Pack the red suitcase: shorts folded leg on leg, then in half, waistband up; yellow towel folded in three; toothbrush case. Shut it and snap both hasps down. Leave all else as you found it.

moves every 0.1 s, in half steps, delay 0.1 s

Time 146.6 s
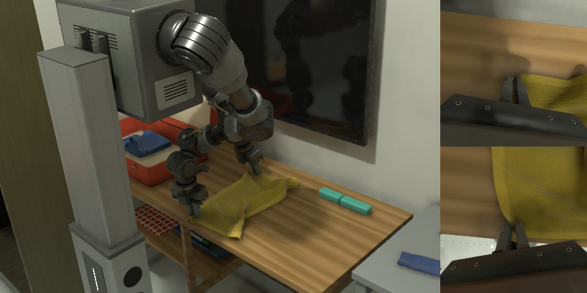C527 R469745609511598518588499452008e521652585 L525745674531592521557499418007e463634673

hold
hold
hold
hold
L497506503502498501507
hold
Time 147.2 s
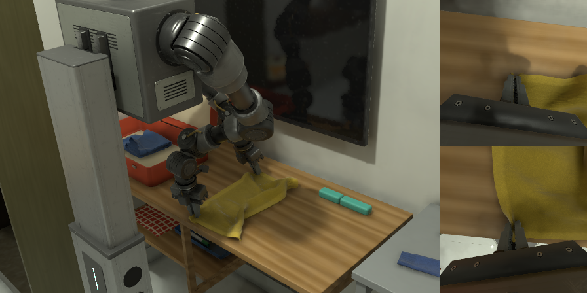C527 R469745609511598518588500452008e521652585 L525745674531593521557499418004e463634673

hold
hold
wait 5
R500496500 L498496504499500502490
R500486500 L498486504
R500476500 L498476504
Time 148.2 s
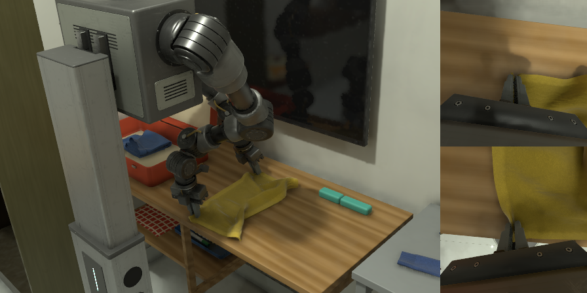C527 R469744609511598518588500452007e521652585 L525744674531593522558500418004e463634673

R500468500500500500495 L499470502
R499464497 L500464500
R499462497 L500462500
R498460499 L500460500
R500458500 L501458503
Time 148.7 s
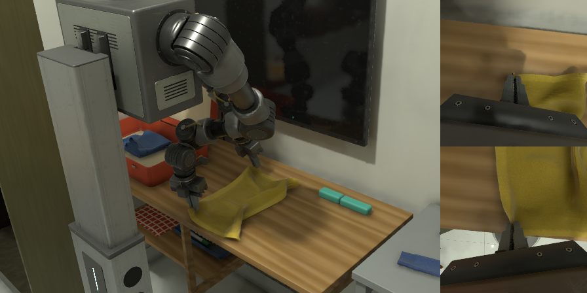C527 R469736608510598518588500452005e523651585 L525736674531593521558500418004e462627680

R505456498e499482523 L500456504498498499500
R511454494499496497500e501468539 L499454506499494497500
R518450488500492496500e502450555 L499450508498490495500
R524450484499490493500e503432571 L500448511496488494500
R532450481497488492500e500418576 L499448513494484493500
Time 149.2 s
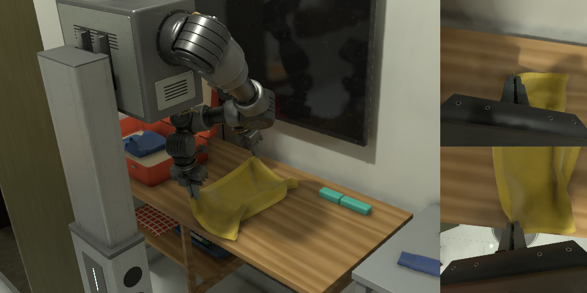C527 R472726607511598519589499454005e523646591 L525726676532592522561498421004e461622685

R539448480496486490500e498412575 L498448514494482493500
R546446478496484490500e497410568 L496448516493480491500
R551446478497482488500e494414560 L495446517493478491500
R556446476497482488500e495418552 L494446515492476488500
R560446476497480486500e494422545 L492446514492474488500
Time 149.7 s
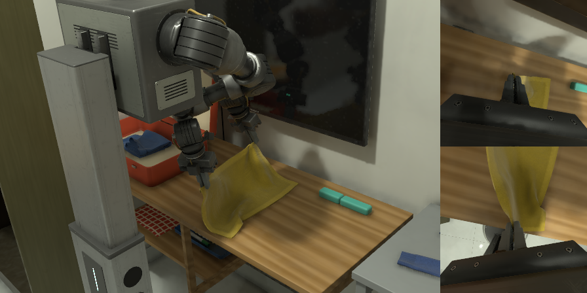C527 R483712602517597519594490467005e523623609 L524712679535591522573488433004e455615695

R567446476497478486500e497422538 L488446517490470487500
R570446480496476485500e500426530 L488446517490470487500
R574448484496476483500e505432524 L486448518490468487500
R577448487496474483500e510436517 L483448519489466485500
R582448491497474481500e517440512 L481448520489464485500
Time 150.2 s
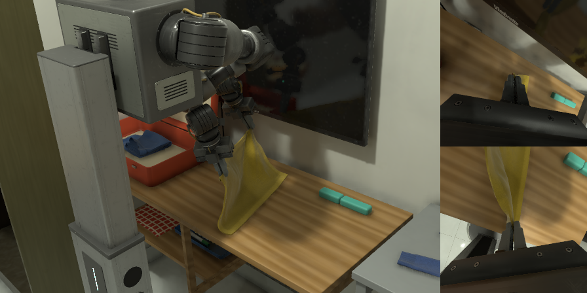C527 R500699597525595521596478485004e523606616 L521699684539589525585475454003e448611702

R583450494497472481500e523442508 L477450518487464484500
R582452500497472481500e521432507 L478452517487464484500
R582454507496472483500e529428497 L475456518489464485500
R583456514496474483500e549430486 L473458517489464485500
R581460519496474483500e571442471 L473460517489464485500
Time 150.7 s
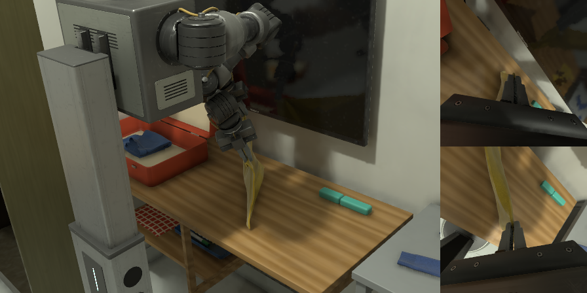C527 R517689598532591525594466505004e528593617 L516689687543586528590461480003e441609706

R583460525497472481500 L473460517487464484500
R579462529497472481500 L474462515489464485500
R573466533496474483500 L472466514489466485500
R569468538498474484500 L473468512491466485500
R563470542497476486500 L473472512491468485500
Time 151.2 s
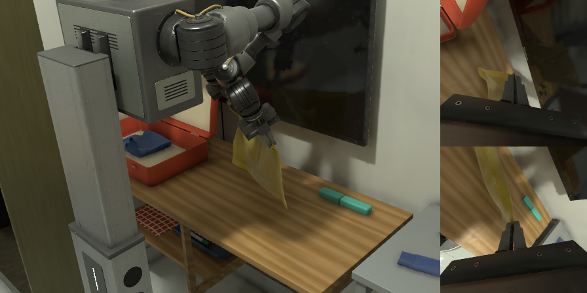C527 R535680604539587530585454525004e546580608 L509680691545583533586449509003e434607710

R560472543497476486500 L475474509490470487500e493484506
R556474543497478486500 L476476510490472487500e494474508
R551476543499478487500e555484437 L479478508491474490500e505462509
R546478541498480488500 L482480507491474490500e512456507
R542482540498482488500 L482482506493476491500e515460506
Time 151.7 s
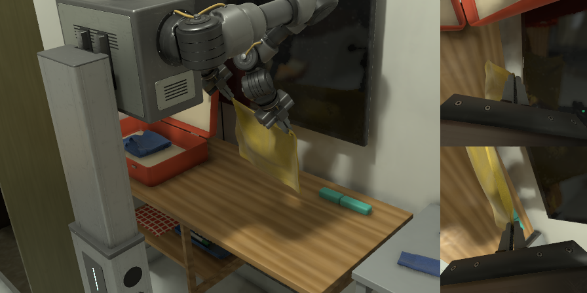C527 R549674616542583536573445541004e565573590 L503674693546581538574442534003e433600712

R538484538498484490500e536502452 L485484504493478491500e512464503
R533486536499484491500e536514450 L486486503495482491500e510472502
R528488531499486491500e530514456 L488488503494484493500e508476501
R525490528499488491500 L488490502496486494500e511478500
R521490526499490493500 L490492502496486494500e513474501
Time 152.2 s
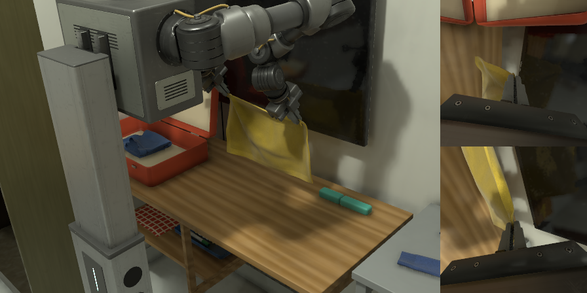C527 R556671623544581540564441549004e571574582 L501671694545579541565440546003e435595713

R518492523500492496500e515508476 L492494503495488496500e512474498
R516494520500492496500e515512476 L495496502495490496500
R514498517500492496500 L496496500497492497500e510482498
R512498514 L496498498499492497500
R508498512499496497500 L496498500499494497500e514476497
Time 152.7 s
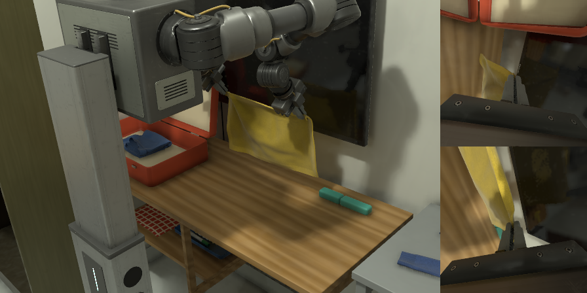C527 R561670628544579542558439554004e574575577 L499670694545579542558439553003e437590712

Le507484499
R503498503501498498500 L497498501
R500500500
hold
hold
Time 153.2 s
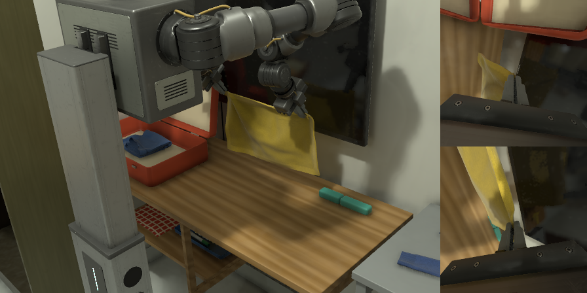C527 R561669630544579543557438554004e574575576 L498670695544579543557438554003e439587712

hold
hold
hold
hold
hold
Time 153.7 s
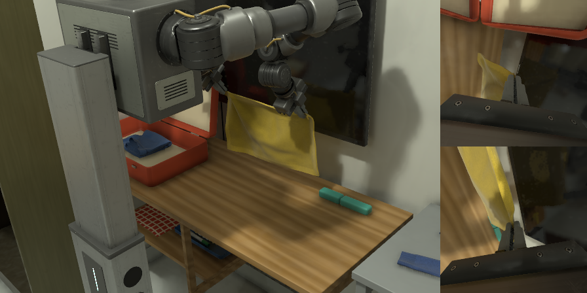C527 R562670629544579543557438554004e574575576 L499670694544579543557438554003e439587712

hold
hold
hold
hold
hold
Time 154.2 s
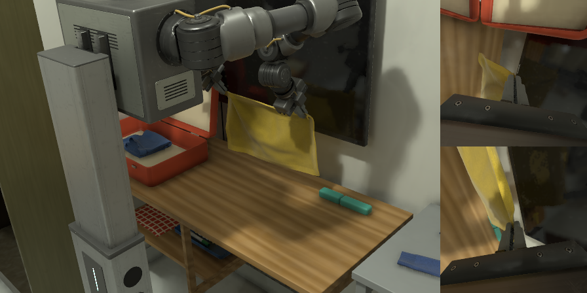C527 R562670629544579543557438554004e574575576 L499670694544579543557438554003e439587712

hold
hold
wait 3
R500512500497500501500 L500512500498498499500
R500524500 L500524500497498501500
R498534499497500503500 L500534500497500503500
